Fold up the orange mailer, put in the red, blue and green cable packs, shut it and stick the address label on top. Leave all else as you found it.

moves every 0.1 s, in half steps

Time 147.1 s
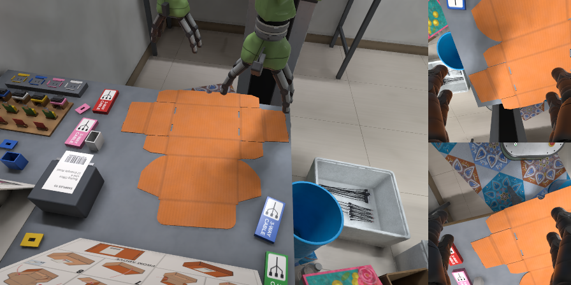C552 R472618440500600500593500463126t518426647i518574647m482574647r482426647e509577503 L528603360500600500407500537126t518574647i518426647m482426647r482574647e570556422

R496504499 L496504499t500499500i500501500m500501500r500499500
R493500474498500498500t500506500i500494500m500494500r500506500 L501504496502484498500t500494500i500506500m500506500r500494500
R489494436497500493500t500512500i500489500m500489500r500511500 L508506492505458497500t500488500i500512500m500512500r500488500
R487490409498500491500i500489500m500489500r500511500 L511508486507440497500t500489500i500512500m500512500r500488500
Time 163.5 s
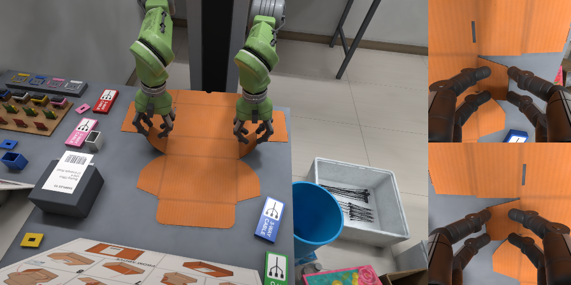C552 R461646369487599500599513495020t518483646i518519647m482519647r482480647e461588445 L532646365512599499599488496019t519517646i518481647m482481647r482516646e541596441

Rt500502500 Lt500496499
Rr500517494 Lt500497499r500496499
R506508501501498496500t500499500i500502500m500502500r500515494 L497508503t500500499i500498500m500498500r500499500
R493500503500498490500 L508498502500500508500t500501500r500499500
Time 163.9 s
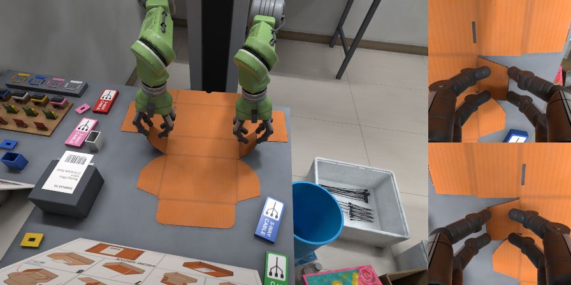C552 R461646369488599500599512495020t518483646i518519647m482519647r482481646e461587445 L532646366512599499599488496021t519517646i518481647m482480647r482517646e541596441

R479492504500498482500t500498500i500502500m500502500r500514495 L514492503501500515500r500501500
R462502504500498471500t500497501r500509497 L477504503502500517500t499502501r500501500
R450514503498500465500t500499501i500499500m500499500r500493503 L429524505501500515500t500499501i500503500m500503500r500500501
R454532504499500459500r500489504 L408544507500500508500t500498499i500505498m500505498r500496499
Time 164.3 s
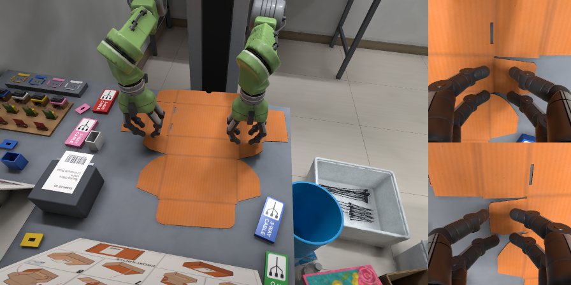C552 R454648369509600499600491496024t518481647i518520647m482520647r482490644e453589446 L525649366501600500600499496021t518518646i518481647m482480647r482517646e541596441

R467540503499500457500r500490504 L419550507499500504500t500490496i500516494m500516494r500485494
R481542502497500456500r500494502 L448544503t500499500i500502500m500502500r500498500
R496538501496500460500 L477534501t500494499i500508498m500508498r500492498
R522522501498500473500 L493524503t500505502i500493503m500494503r500509503
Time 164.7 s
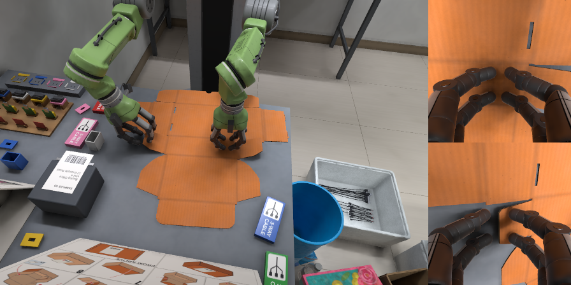C552 R452656369538593499593462496022t518481647i518519647m482519647r482482646e444590446 L515657366500600500600500496007t518512645i518489644m482489644r482509644e536596440

R543504501499500487500 L500516502i500495502m500495502r500507502
R545480502 L502510502
R539460500500500502500 Lt500504502
R541452499 Li500496502m500496502r500505502
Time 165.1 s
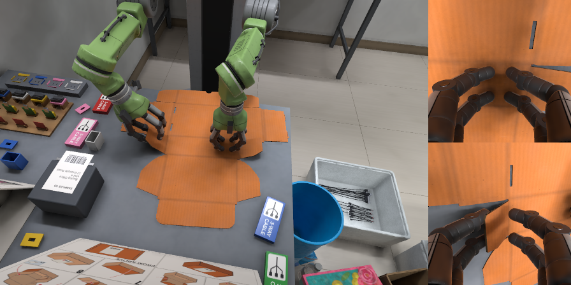C552 R461650369540592498592460497022t518481647i518519647m482519647r482481647e446590446 L515658366500600500600500496013t518515645i518486645m482486646r482514646e536596440

R551456499502500502500 Lt500504502i500495502m500495502
R562468497502500502500 Li500495502r500505502
R568482499501500504500t500500499 Lt500504502i500495502m500495502
R568502499501500504500e531506497 Lt500504502i500495502r500505502e500500500
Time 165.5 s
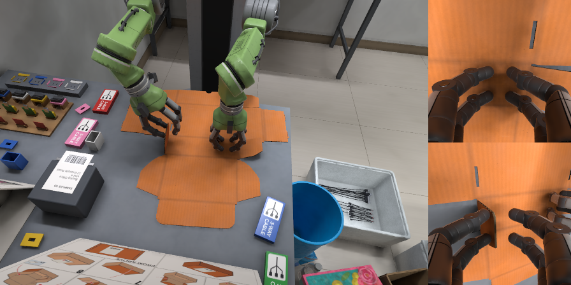C552 R473644368537593498593463496023t518480647i518519647m482519647r482480647e452588446 L515658366500600500600500496015t519516646i518485646m482484646r482516646e536596440

R564518498499500504500t500501499 Lt500504502i500494502
R554532497499500506500 Lt500504501m500496501
R543540499500500508500 Lt500505501m500496501
R531546501500500508500 Li500495501m500496501r500504501
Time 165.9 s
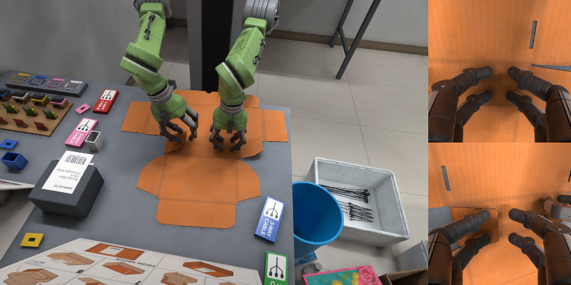C552 R484651368533595499594467496022t518481646i518519647m482519647r482480647e458590446 L515658366500600500600500496018t519517647i518483647m482483647r482517647e536596440

R520548500r500502500 L505508503t500506501i500493501m500494501r500507501
R510534500500500502500 L518486504500500508500i500492501m500494501
L536460502502500521500t500505501r500507501
Rt500498502r500499501 L570452497501500531500t500499500i500500499m500500499r500501500
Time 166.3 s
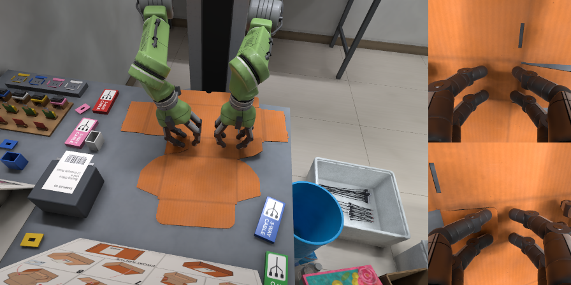C552 R485655367531595499595469496020t519483645i518519647m482519647r482483646e460590445 L519652366490600500599510496030t519523648i518476648m482477648r482523648e540597441

Rt500497502r500498501 L601464496502500535500t500497499i500504499m500503499r500497499
Rt500496502r500497501 L618486495502500537500r500496499
Rr500497501 L616504495502500537500t500498499
Rt499496502 L574532498502500529500
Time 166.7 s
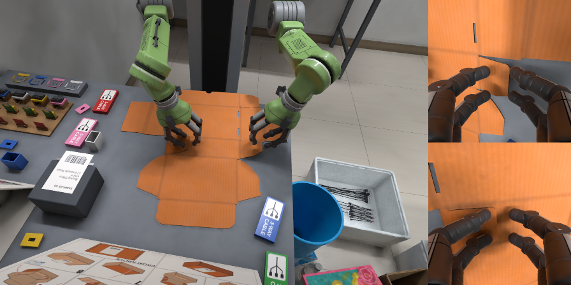C552 R485655367530595499595470496021t519482646i518519647m482519647r482482646e460590445 L539649366467595501594533496024t519520647i518480647m482480647r482520647e556598441

L527548500502500519500
Rt499496502r500497501 L481538502
L457512501
L452484504498500498500
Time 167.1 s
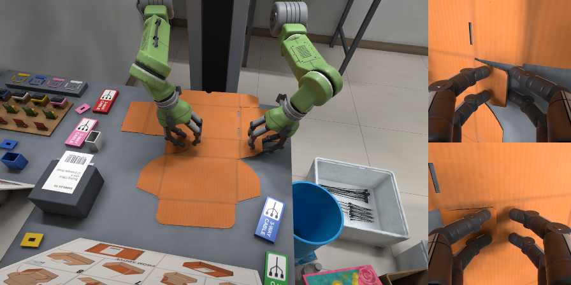C552 R485655367530595499595470496021t519482646i518519647m482519647r482482646e460590445 L537655366460591502591541496023t519519647i518481647m482481647r482520647e558598441

Rt499496503r500497502 L461462502499500496500
R497514503t499495503 L459452501
R493514505 L451456501
R489514504r500496501 L440468503500500498500
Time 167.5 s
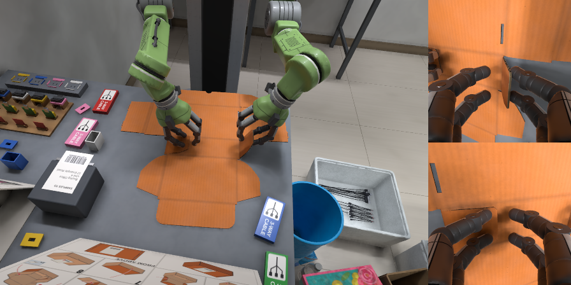C552 R485655368530595499595470496020t518483647i518519647m482519647r482483647e460590445 L530647366461592501592539496023t519520647i518481647m482481647r482520647e553598442

R487512503 L432484503t500499500
R489510504t499492502r500494501 L430502503499502496500r500499500
R493510505t500491502 L436518502499502496500
Rt500490502r500494501 L446530503499500494500
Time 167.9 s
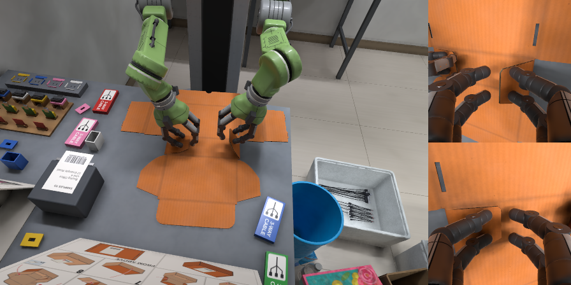C552 R484655367531595499595469496020t518483646i518519647m482519647r482482646e459591445 L514647366465593501593536496023t519519647i518481647m482481647r482520647e547598441

L456538503500500492500
Rt500491502 L469548503499500494500r500498499
Rt500491502 L481548504499500496500
L491532502
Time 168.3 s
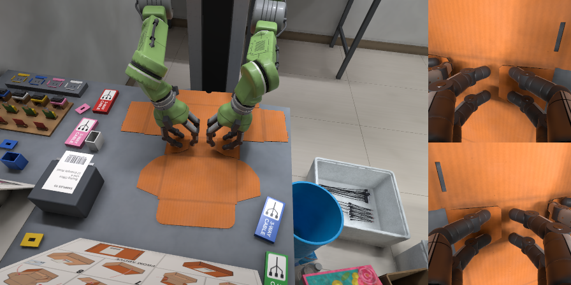C552 R484655367531595498595469496022t518481646i518519647m482519647r482480646e459591445 L509655367469595501595531496021t519518646i518481647m482481647r482518646e543598442

Rr500496502 L496514501
Rt501492502 Lt500502501r500501501
L497512503
R497506503 L499506504t499503501
R495476505501500494500t500494502r500497501 L510476502501500506500
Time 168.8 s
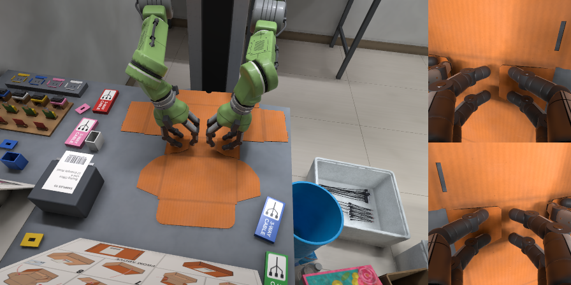C552 R484654367531595498595469496025t519479647i518519647m482519647r482480647e459591445 L509655367469595501595531495021t519518646i518481647m482481647r482518646e542598441

R491440504500500490500t500495502r500498501 L522440501502500511500t499503502r500501501
R473412502498500500500t500505499i500496499m500496499r500506498 L541412501500500500500t500500501r500501500
R456412507501500515500t500512496i500490497m500490497r500514495 L551412503499500487500t500499500
R454442506502500527500t500506498i500500501m500500501r500503499 L549442501500500473500
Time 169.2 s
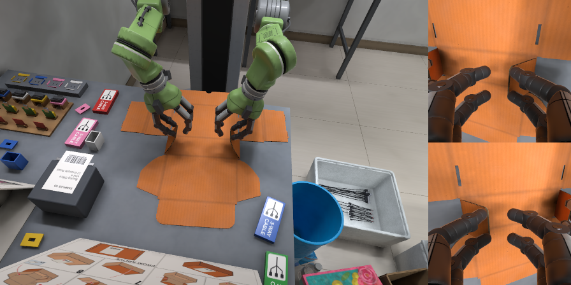C552 R478640368530595498595470496021t519479647i518516646m482516646r482483646e457587446 L516640367470595501595530496023t518520647i518481647m482481647r482519647e545597441

R461478502502500535500i500503501m500503501 L539478498499500465500
R465498501504500540500 L533498499499500459500
R467504501502500537500 L531504499498500461500
R481520504501500525500 L520520500499500475500
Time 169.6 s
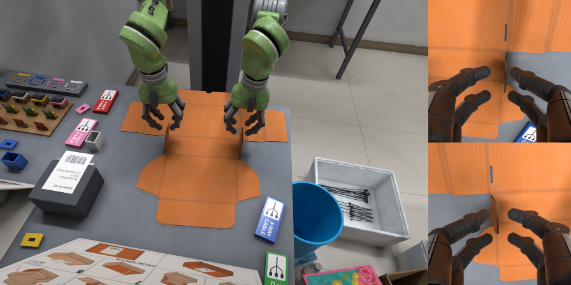C552 R470637368505600500600495496022t519481646i518519647m482519647r482482647e460584445 L524637366495600500600505496023t518519647i518481647m482481647r482519647e541593440

R493538505r500499500 L507538504500500490500
R500548502 L502550502
R500548502 L500548500
R500530502 L500530502
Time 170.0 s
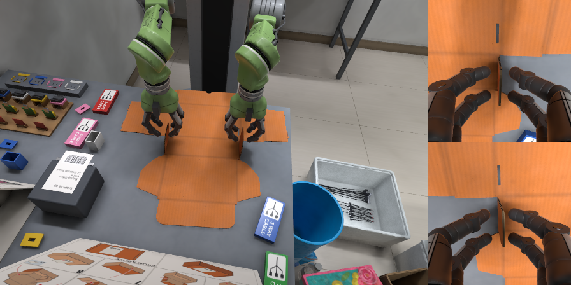C552 R469645368500600500600500495022t519481646i518519647m482519647r482481647e461587445 L525645366500600500600500496023t518519647i518481647m482481647r482519647e541595440

hold
hold
Rt500502500i500497500m500497500r500503500 L502500502t500497500i500503500m500503500r500497500
R500502502t500504500i500495500m500495500r500505500 Lt500494500i500505500m500505500r500495500
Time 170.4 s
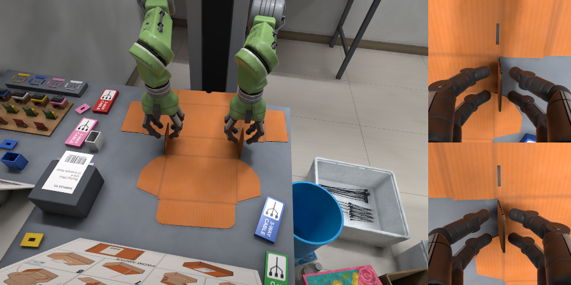C552 R469647368500600500600500495022t519481646i518519647m482519647r482481647e461588445 L525647366500600500600500496022t518519647i518481647m482481647r482519647e541596441

Rt500504500i500495500m500495500r500505500 Lm500505500r500495500
Rt500504500i500495500m500495500r500506500 Lt500494500i500505500m500505500r500495500
Rt500504500i500495500m500495500r500506500 Lt500494500i500505500m500505500r500495500
Rt500504500i500495500m500495500r500506500 Lt500494500i500505500m500505500r500495500
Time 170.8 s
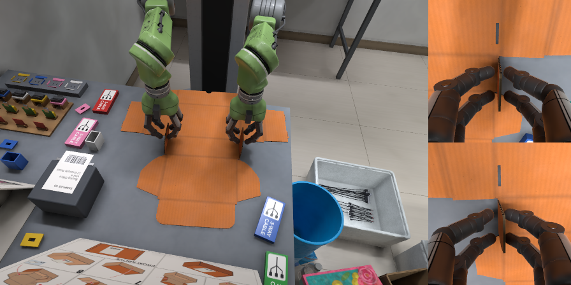C552 R469647368500600500600500495010t519486646i518513647m482513647r482488647e461588445 L525647366500600500600500496008t518511647i518487647m482487647r482513647e541596441

Rt500504501i500494500m500494500r500506500 Lt500494500i500505500m500505500r500495500
Rt500504501i500494500m500494500r500506500 Lt501495500i500505500m500505500r500494500
Rt500505500i500494500m500494500 Lt501498500i500505500m500506500r500494500
Rt500506499i500499499m500499499r500501499 Lt500497498i500504498m500504498r500497498
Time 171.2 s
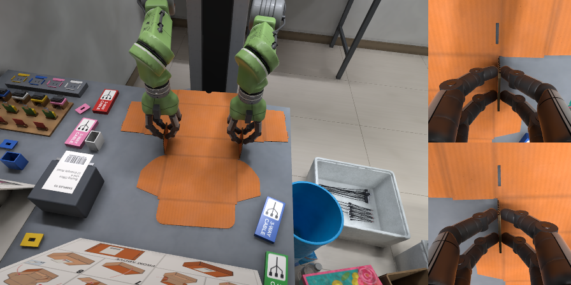C552 R469647368500600500600500495001t519491647i518508648m482508648r482492648e461588445 L525647366500600500600500496000t518507648i518491647m482491648r482508647e541596441

Rt500504498i500493497m500493497r500508496 Lt500491496i500511495m500511495r500491495
Rt500508495i500486492m500486492r500516492 Lt500486493i500517491m500517491r500484491
Rt500512493i500478489m500478489r500522489 Lt500485492i500519490m500519490r500482490
Rt500513493i500479489m500479489 Lr500483491
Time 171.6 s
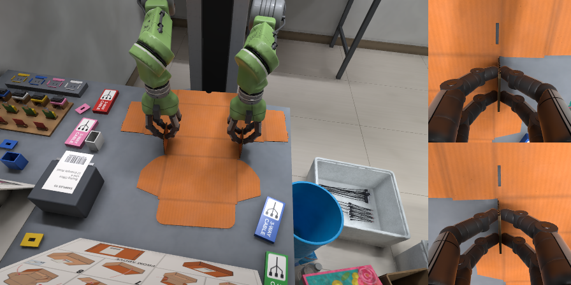C552 R469647368500600500600500495000t519493646i518507647m482507647r482493647e461588445 L525648366500600500600500495000t518506647i518492646m482492647r482506646e541596441

Rt500512494
Lr500484492
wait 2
B497503498
B490512493
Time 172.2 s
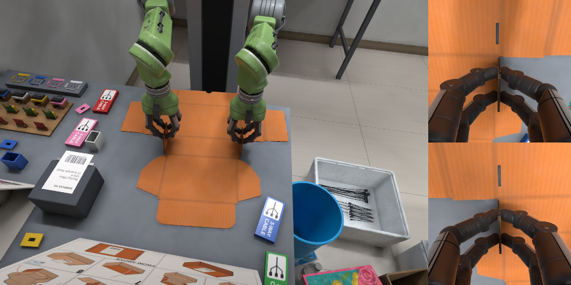C552 R469647368500600500600500495000t519493646i518506646m482507646r482493647e461588446 L525648366500600500600500495000t518506646i518492646m482492646r482506646e541596441

B481525487
B472536481
B467542478
B466542478
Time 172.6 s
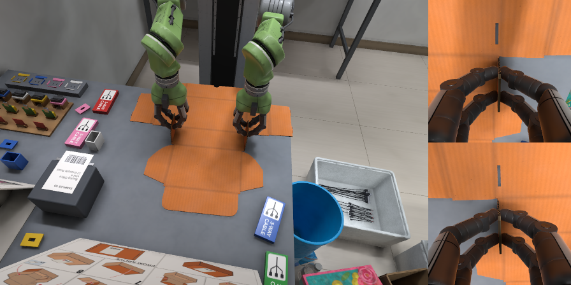C552 R475647381500600500600500490000t519493646i518506646m482507646r482493647e471588458 L531648375500600500600500490000t518506646i518492646m482492646r482506646e551596449

B470538480
B477529484
B488517490
hold
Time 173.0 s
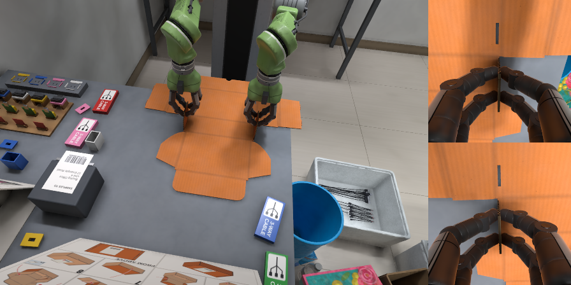C552 R483647391500600499599500486000t519493646i518506646m482507646r482493647e481588468 L538647384499600500599500486000t518506646i518492646m482492646r482506646e561596456

hold
hold
hold
hold
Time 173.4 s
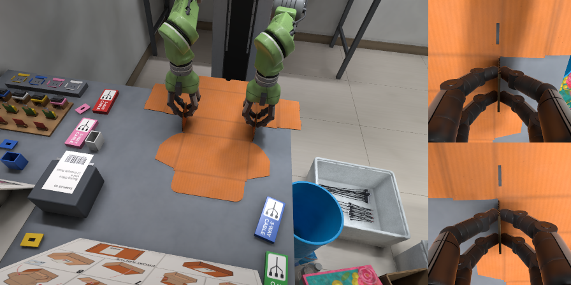C552 R481647391500600500599500485000t519493646i518506646m482507646r482493647e481588468 L537648383500600500599500486000t518506646i518492646m482492646r482506646e560596456

R503500503
hold
hold
hold
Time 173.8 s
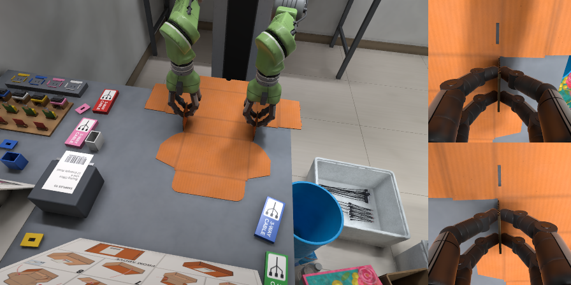C552 R482647391500600500599500486000t519493646i518506646m482507646r482493647e481588468 L538648383500600500599500486000t518506646i518492646m482492646r482506646e561596456

hold
R502502498 L502502498
R505502495 L503502495r501485493
L503502495
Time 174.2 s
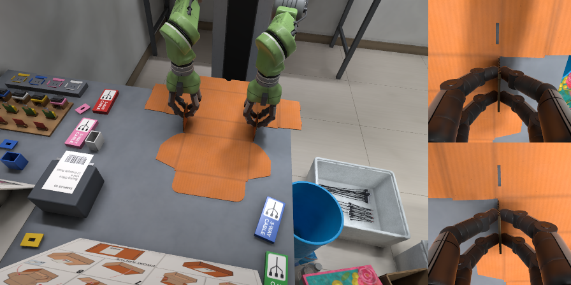C552 R482648390500600500599500486000t519493646i518506646m482507646r482493647e481587468 L538648382500600500599500486000t518506646i518492646m482492646r482506646e561595455

R502502500
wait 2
Rt500506497i500490495m500490495r500511495 Lt500493497i500510496m500510496r500492497
Rt500499500i500499500m500499500r500501500 Lt500499500i500501500m500501500r500499500
Ri500501500m500501500r500499500 Lt500501500i500499500m500499500r500501500
Rt500499500i500501500m500501500r500499500 Lt500501500i500498500m500498500r500501500
Rt500498500i500502500m500502500r500498500 Lt500502499i500498499m500498499r500502499
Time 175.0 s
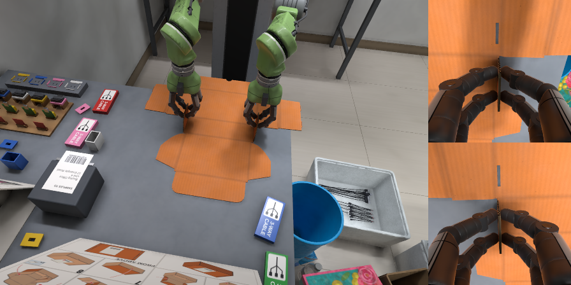C552 R482647390500600500599500486001t519491646i518508647m482508647r482491647e481587467 L538648382500600500599500486001t518508647i518490647m482490647r482508646e561595455

Rt500497500i500503500m500503500r500498500 Lt500503499i500498499m500498499r500503499
Rt500494500i500507499m500507499r500493499 Lt500507500i500494500m500494500r500507500
Rt500496500i500506500m500506500r500494499 Lm500495500
Ri500504500m500504500r500496500 Li500497501m500497501r500504501
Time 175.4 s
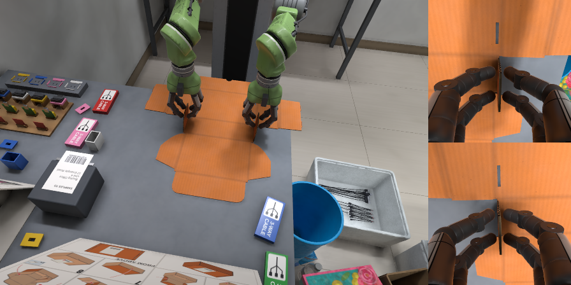C552 R482648390500600500599500486009t519487646i518512646m482512646r482488647e481587467 L538648382500600500599500486009t518512646i518487646m482487646r482512646e561595455

Rt500499500
R502500519t500494500i500505500m500505500r500495500 L502500521t500505499i500495500m500495500r500506500
R507500553 L507498553t500505500m500495500
R509500580i500505500 L509500580r500505500
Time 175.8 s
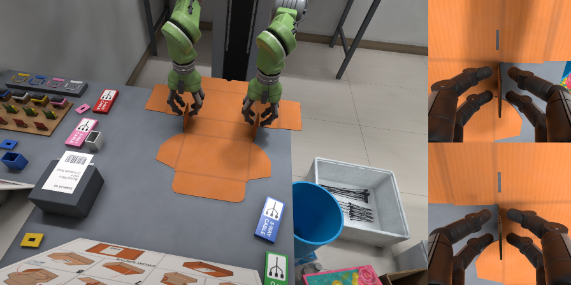C552 R483648394500600500599500486020t519481646i518518646m482518646r482482647e482590472 L539648386500600500599500486020t518518646i518482646m482482647r482518646e562599459

R511498590 L511498588
R523502575m500501500 L520500586503500505500t500505500i500495500m500495500r500505500
R542512544 L536504580509500514500t500506500i500494500m500494500r500506500
R556518523 L549508574512500521500m500494500
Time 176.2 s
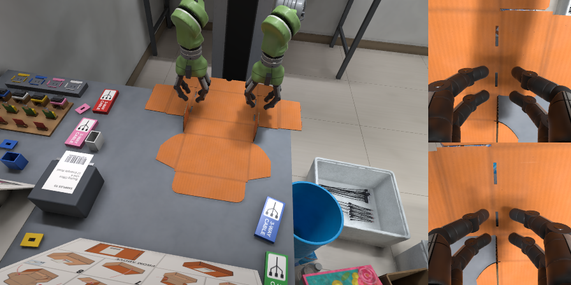C552 R488648409500600499599500486024t519480646i518520647m482520647r482480646e483596486 L543647404495600501599505486030t518523647i518477646m482477647r482523646e567607474

R564520516502500500500 L556510574513500523500t500503500
R560520517 L555512576511500525500
R550520513 L553518575507498526500
R541522509 L551524575502498527500
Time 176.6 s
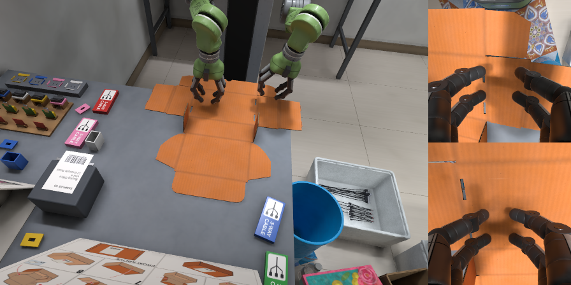C552 R499651412500600500599500486024t519480646i518520647m482520647r482480646e488597488 L552648418479598507597521487035t518526647i518474646m482474647r482525646e576613488

R538526504 L551532575498500528500
R528528504 L540534558497500524500
R514526503 L520536529499500514500
R504524501 L505536507502500509500
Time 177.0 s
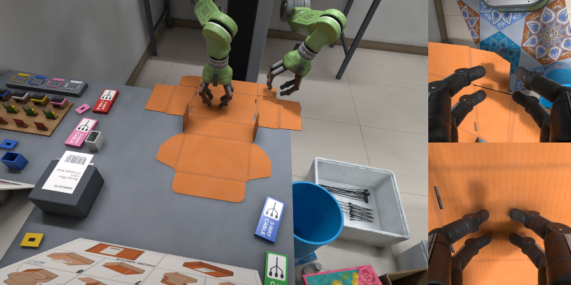C552 R506657413500600500599500486024t519480646i518520647m482520647r482480646e490598488 L561655431461592505591539487036t518526647i518474646m482474647r482526646e579618502

R498524500 L500536500503500507500
R498524502 L500528500501500504500
Rm500501501r500499501
R497524503t500502499i500496499m500496499r500504499
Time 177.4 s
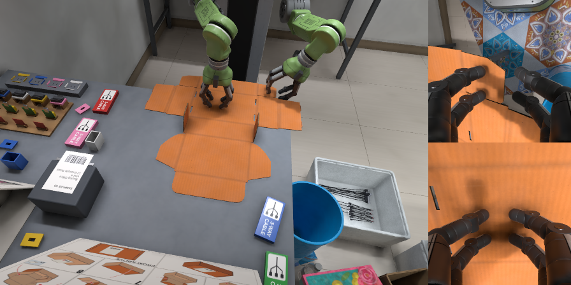C552 R506658412500600499599500486024t519480646i518519646m482519646r482481646e490598487 L561660431458591506590543487036t518526647i518474646m482474647r482526646e580619502

Rt500507498i500490497m500489497r500511497
Rt500512496i500483494m500482494r500518494
Rt499514495i500481492m500481492r500519492
Rt499511497i500488495m500489495r500511495
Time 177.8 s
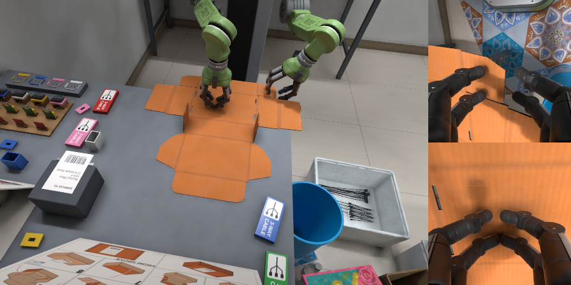C552 R505659412499600500599501486003t519487643i518505641m482506642r482494642e490599487 L561660431458591506590542487036t518526647i518474646m482474647r482526646e580619502

Rt500493505i500515506m500514505r500486505 L500504498
Rt500487507 Le500482498
Rt500485507 L500502498
Rt500485505i500510503m500511503r500489503
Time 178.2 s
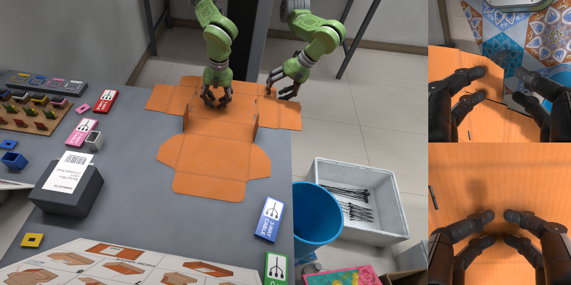C552 R506658412500600499599500486011t519486644i518514644m482514645r482486645e490598487 L562660431458591506590542487036t518526647i518474646m482474647r482526646e580618502

Rt500485505i500509503m500510503r500491503
Rt499484505i500509503m500510503r500491503 L494502499
Rt499484505i500509503m500509503r500491503 L481502502
Rt499484505i500509503m500509503 L467500503
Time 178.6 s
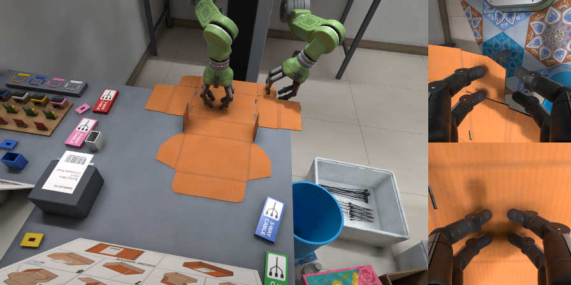C552 R507658412500600499599500486019t518483646i518518646m482519646r482482646e490598487 L560660431458591506590542487036t518526647i518474646m482474647r482526646e580618502

Rt499484504m500508502r500492502 L467484503500500498500
L473466502501500496500
Rt500484504i500507502 L475454503507500495500
Rt500485503 L469452501515500495500
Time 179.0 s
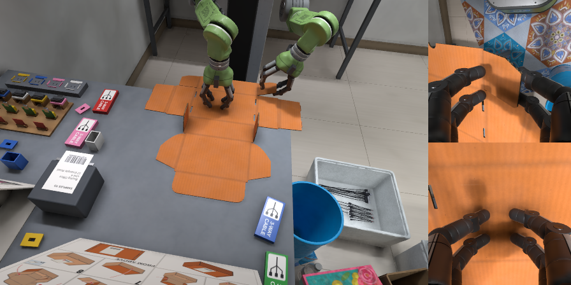C552 R507658412500600499599500486023t518481647i518520647m482522647r482478647e490598487 L554654432460592507591540488037t518527647i518474646m482474647r482526646e579617501

Rm500505501 L458452497522500495500
Rt500485503m500504501r500496502 L447458499524502495500t500498499
Rm500503502e496510507 L436468504517502496500e485440474
Rt500487503m500502502r500497502e496512507 L431484507507500495500t500497499e484468490
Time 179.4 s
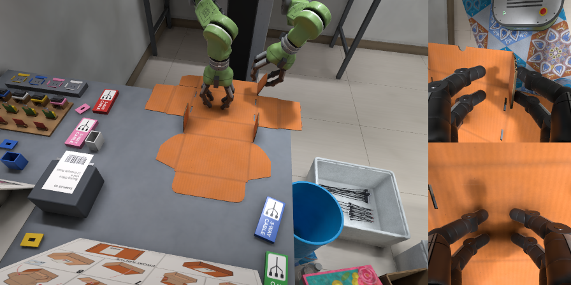C552 R507658412500600499599500486026t518479647i518521647m482523647r482478647e490598487 L546645433464591520592538493037t518527647i518474646m482474647r482526646e576606494

Rm500502501r500497501 L433502508499500496500e486498499
Rt500490502m500501500 L439518509493500496500t500498500e487516512
Rt500491502 L447532509484500497500t500500501r500499500
Rt500492502i500504501r500498501 L455540509478502497500
